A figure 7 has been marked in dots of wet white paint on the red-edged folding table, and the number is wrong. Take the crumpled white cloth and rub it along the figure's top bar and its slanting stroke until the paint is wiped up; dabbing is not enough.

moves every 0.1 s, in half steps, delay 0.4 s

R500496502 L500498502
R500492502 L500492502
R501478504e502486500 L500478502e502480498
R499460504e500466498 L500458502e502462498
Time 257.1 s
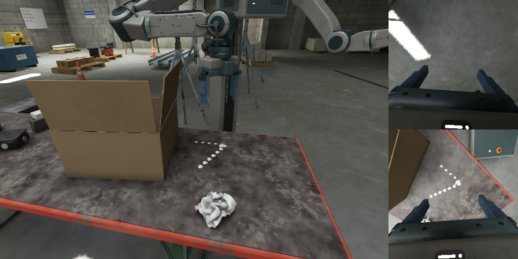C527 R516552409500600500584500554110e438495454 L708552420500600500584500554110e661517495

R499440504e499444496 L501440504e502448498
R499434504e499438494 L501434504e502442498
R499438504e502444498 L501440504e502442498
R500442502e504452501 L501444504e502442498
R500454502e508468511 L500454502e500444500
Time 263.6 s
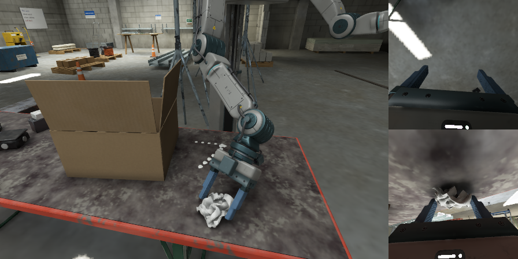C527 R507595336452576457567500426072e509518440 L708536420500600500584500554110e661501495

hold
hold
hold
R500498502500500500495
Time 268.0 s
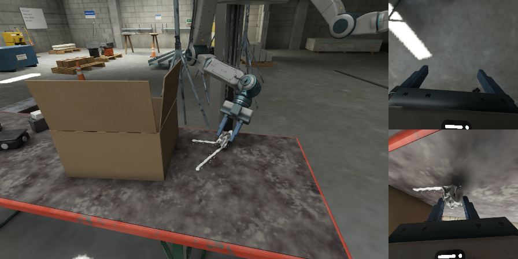C527 R523590410454575452585521452040e500530511 L708536420500600500584500554110e661501494

R490522514
R474516515
R450510519502502500504
R429510522502504502500
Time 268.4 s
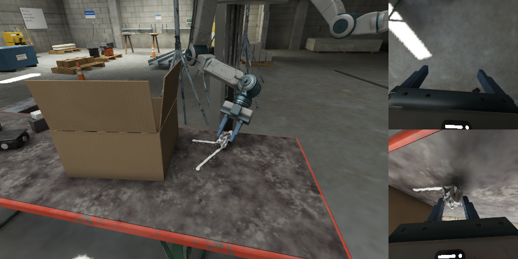C527 R523591410454575452585521452040e501530511 L708536420500600500584500554110e661501494

R415510523
R410510521505506505500
R416504518502504502500
R420502520502504502504
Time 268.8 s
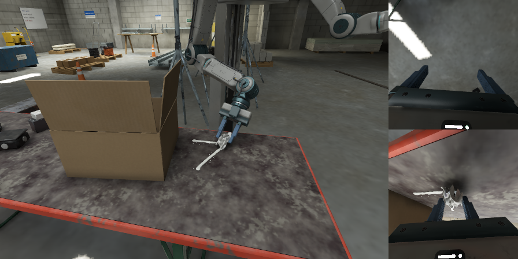C527 R522593412455575451585519451039e498529513 L709536420500600500584500554110e661501494

R422502521502504500500
R424502521500504500500
R434502517499508496500
R445502513497510492500
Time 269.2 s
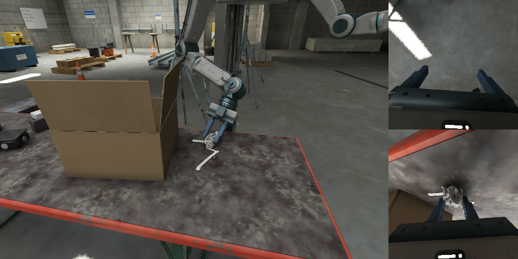C527 R509594415453575453584520450038e487526513 L708536420500600500584500554110e661501494

R461502511492512489500
R473502509489514486500
R483502507489514484500
R487502506489514484500
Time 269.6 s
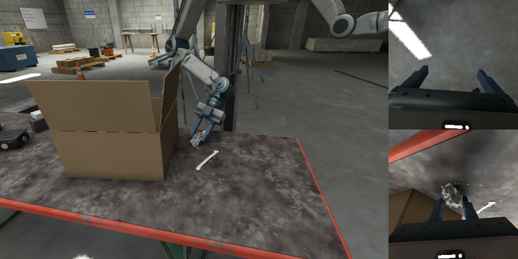C527 R497594418453575453583520448038e475521514 L709536420500600500584500554110e661501494

R489502504489514484500
R490502504489512486500
R496502503489510486500
R502502502487508484500
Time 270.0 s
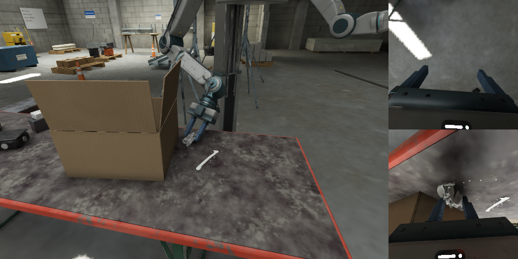C527 R492594419455576453580511441038e469518514 L708536420500600500584500554110e661501494

R506502499485510482500
R512502498484510480500
R519502495484510478500
R527502493484510478500
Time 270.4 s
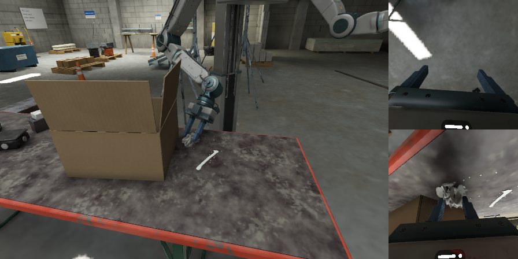C527 R491594419458576451576500436038e466516514 L709536420500600500584500554110e661501494

R543502489487512482500 L502500500
R557504486492512487500
R568502484494514491500
R574502483497514494500
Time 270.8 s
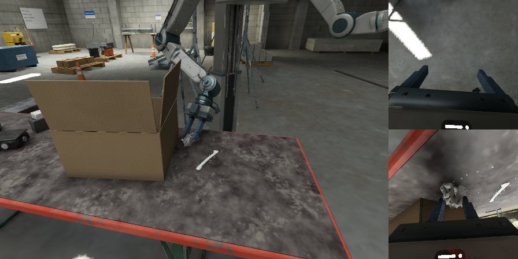C527 R491594419461575447573489432039e465515516 L708536420501600500584500554110e661500494

R575500485499514496500
R576500483499514496500
R575500485500516498500
R573498486500516498500 L501498504
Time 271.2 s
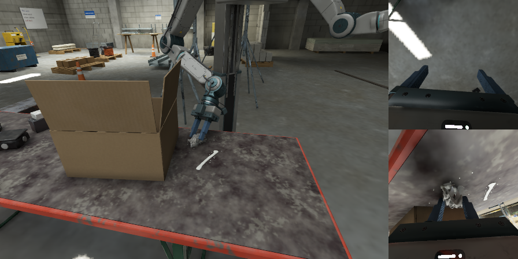C527 R499594417462574445567481428039e472519516 L708536420500600500584500554110e661500494

R569498486500516498500
R561498488500516500500
R543498493500520500500
R528498497500524500500
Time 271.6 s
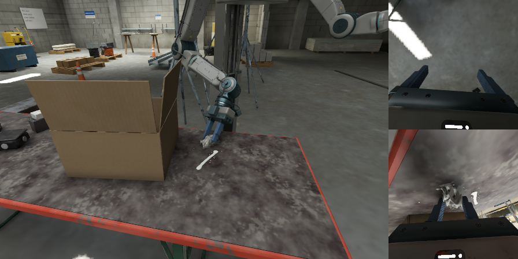C527 R511594415459575448561480423038e486525515 L708536420500600500584500554110e661501494

R514498500500526500500
R508498501500526500500
R506498501500526500500
R507498503500526500500
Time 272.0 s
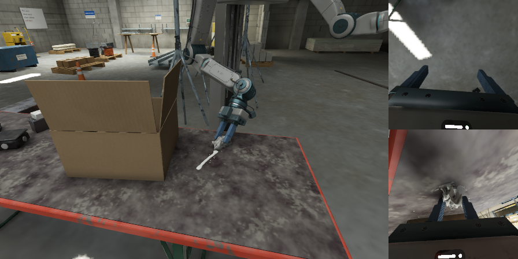C527 R521594412454575452553479418038e499529513 L708536420500600500584500554110e661501495

R507498503500526500500
R507498503500526500500
R507498503500526500500
R507498503500524500500
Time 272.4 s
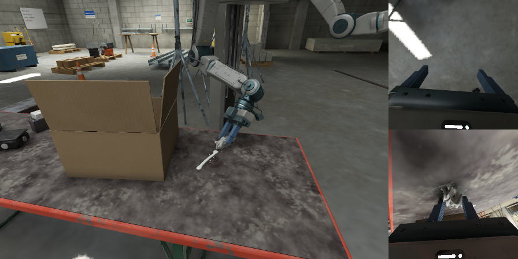C527 R523594412448575459540480411038e505531509 L708536420500600500584500554110e661501495

R505498503500522500500
R505498503500520500500
R502496502500514500500
hold
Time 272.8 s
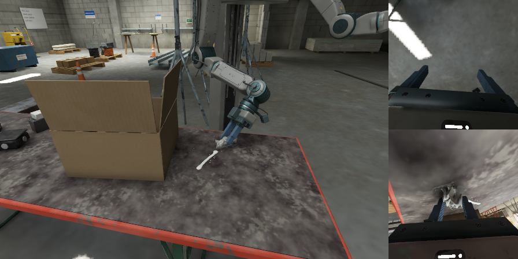C527 R524594413442575467527479406038e509532505 L708536420500600500584500554110e661501495

hold
R498498502
L498496502
hold
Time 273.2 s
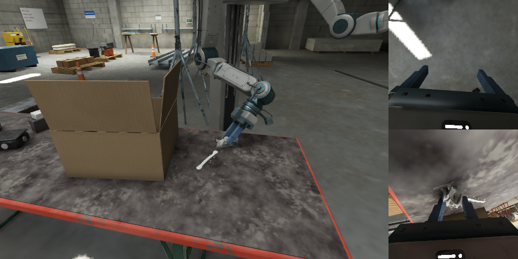C527 R525594413439575474515479403038e511533502 L708536420500600500584500554110e661501495

hold
hold
R498500502
hold
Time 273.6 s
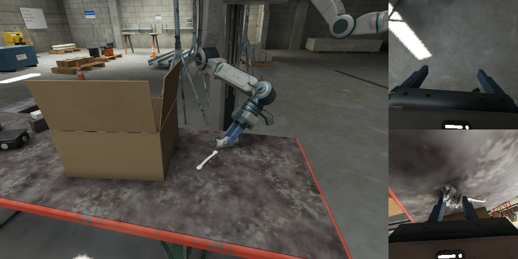C527 R525594413439575475514480403038e512533501 L708536420500600500584500554110e661501495

hold
hold
hold
R498498500500508500500
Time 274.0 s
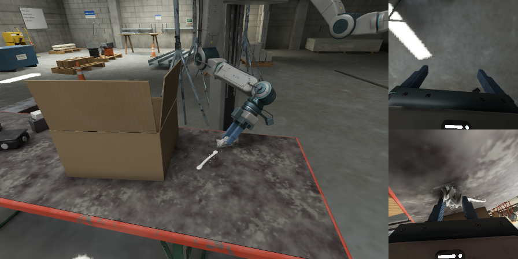C527 R525594413439575475514480403038e512533501 L708536420500600500584500554110e661501495

R496498501500514500500
R494498499500522500500
R493498497498524500500
R493498497500526500500
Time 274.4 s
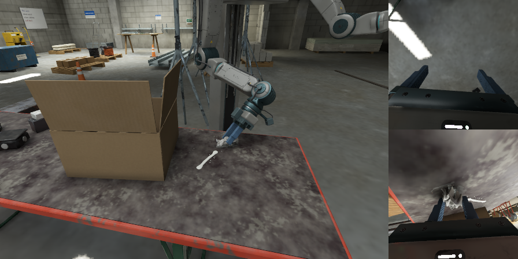C527 R525594413439575475514480403038e512533501 L708536420500600500584500554110e661501495

R494498499500526500500
R494498499500526500500
R493498497500526500500
R493498497500526500500
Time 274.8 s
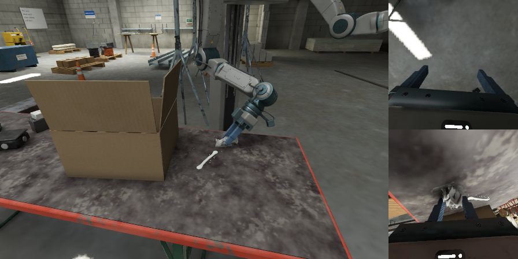C527 R524594413436575481505479402038e512533498 L708536420500600500584500554110e661501495

R491498495498526500500
R488498490500526500500
R483498483500526500500
R477498473500526500500
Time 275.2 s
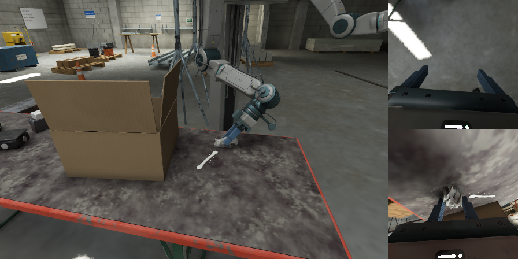C527 R524594412434575491490480403038e513533492 L708536420500600500584500554110e661501495

R475498470500526500500 L498498500
R469498461500524500500
R462498454500520500500
R456498445
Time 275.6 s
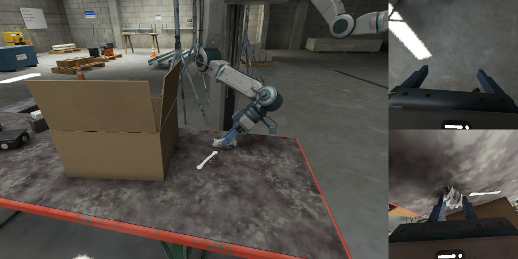C527 R522594411434575500476479405038e512533486 L708536420500600500584500554110e661501495

R454498443
R453498441
R453498439498500498500
R453498439
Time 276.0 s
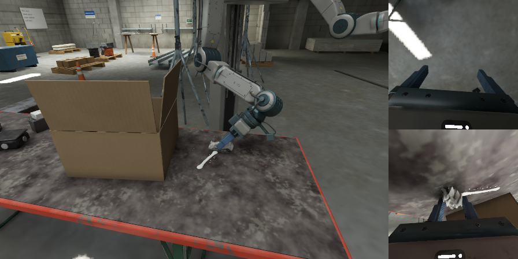C527 R517594405434575510463480409038e510531476 L708536420500600500584500554110e661501495

R451498441
R451498441
R451498441
R453498439
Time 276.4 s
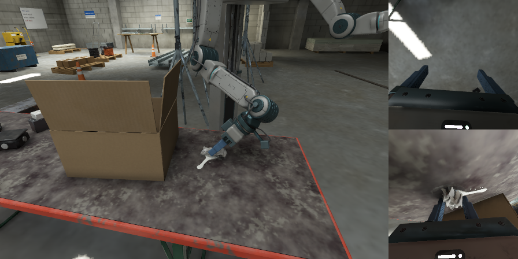C527 R510595395435575512461480410038e506529466 L708536420500600500584500554110e661501495

R454498443
R461498452506498497500
R472500464511498494500
R482500477517498491500
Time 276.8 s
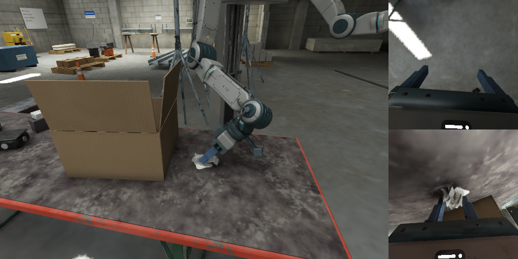C527 R502595385435575512461480410038e504526458 L708536420500600500584500554110e661501495

R489500486521500490500
R492500491521500490500
R493500495521500490500
R496500499520500488500
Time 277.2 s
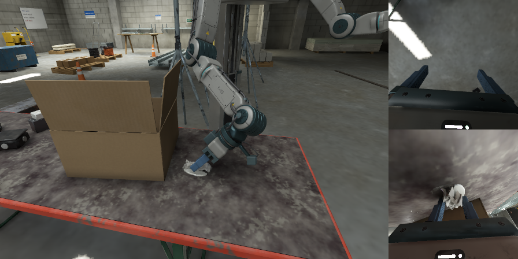C527 R496595376436575514461483410038e503522450 L708536420500600500584500554110e661501495

R498502502518500489500
R501502508520500488500
R504502513520498488500
R509502519524498488500
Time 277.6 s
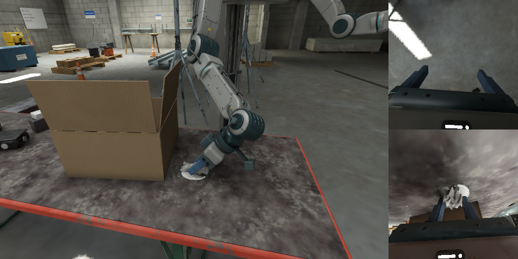C527 R494595374439576523460495409038e505519443 L708536420500600500584500554110e661501495

R515502528524498488500
R523504539521496490500
R533504549515490491500
R539506560509484494500
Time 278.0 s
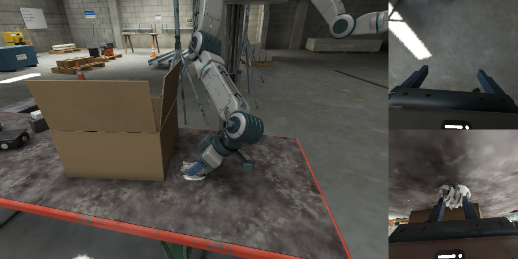C527 R494594374443576531460507409038e506516438 L708536420500600500584500554110e661501495

R544506568505482495500
R546504569505480495500
R547504571504480497500
R546504569504480497500
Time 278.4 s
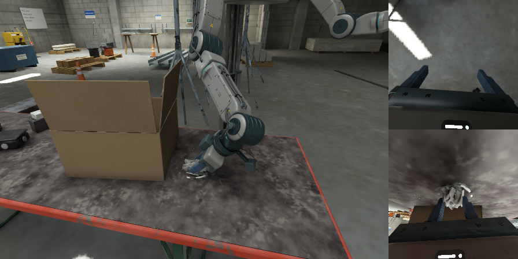C527 R496594377445575536464517409039e506516438 L708536420500600500584499554110e660501495

R546502569502478500500
R546500567502478500500
R546498565502478500500
R541498560500482500500
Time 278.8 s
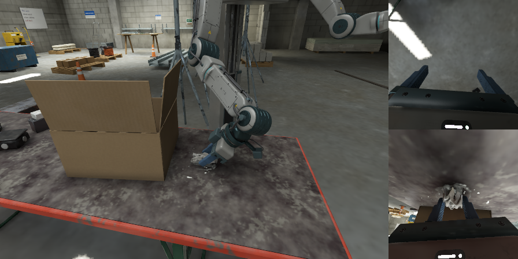C527 R503594387442575531474520405038e505523450 L708536420500600500584500554110e661501495

R535498551500484500500
R524498534500488500500
hold
R505498507
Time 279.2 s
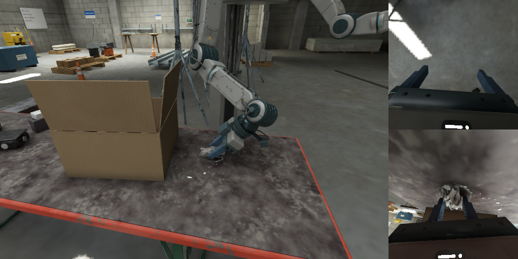C527 R511595397439575525487521403038e506528462 L708536420500600500584500554110e661501495

hold
hold
hold
hold
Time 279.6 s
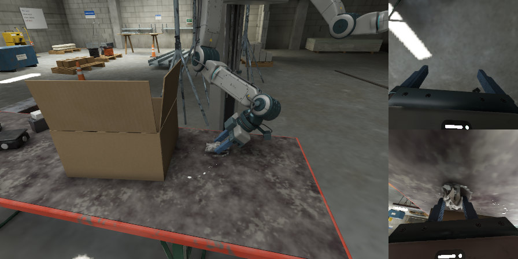C527 R515595404437575520494521402038e508530470 L708536420500600500584500554110e661501495

hold
R498496502500502502500
hold
hold
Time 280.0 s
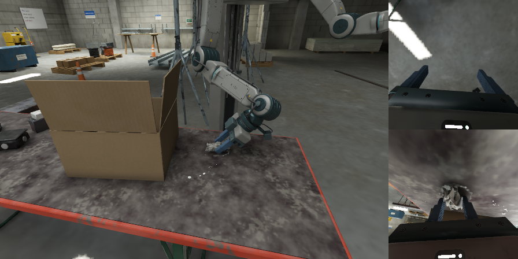C527 R515595404437575520494521402038e509530470 L708536420500600500584500554110e661501494

R500498502500500500500
hold
hold
hold
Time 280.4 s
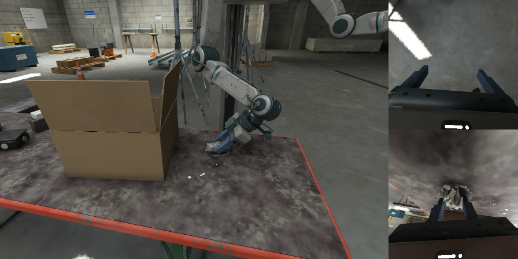C527 R515595404437575520494521402038e509530470 L708536420500600500584500554110e661501495

hold
hold
hold
hold
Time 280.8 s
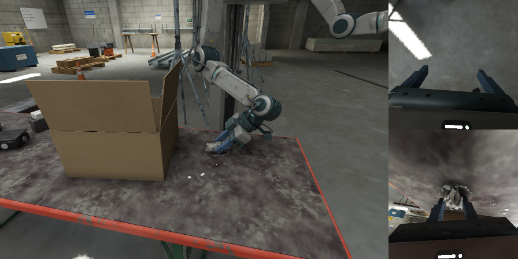C527 R515595404437575520494521402038e509530470 L708536420500600500584500554110e661501495

hold
hold
hold
hold
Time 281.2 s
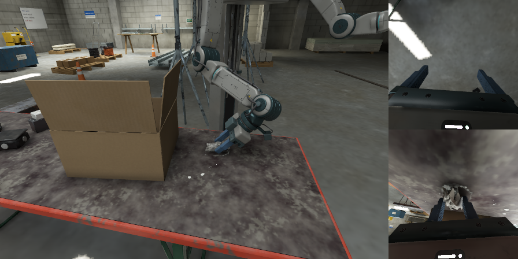C527 R515595404437575520494521402038e509530470 L708536420500600500584500554110e661501495

hold
hold
hold
hold
